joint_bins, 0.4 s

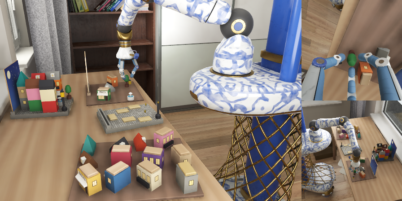R joints 26 65 -48 81 52 58 -81, 377 -449 69, 0 0 -100, 100 -8 0, 37, tips 0 -27 147, 23 13 147, -23 13 147. Torso joints 531. Base. Camera 617 835 447, -26 -89 -37, -96 28 -1

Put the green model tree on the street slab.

131 142 133 124 138 119 124 66 128 128 128 128 128 128 128 128 128 128 128 128 128
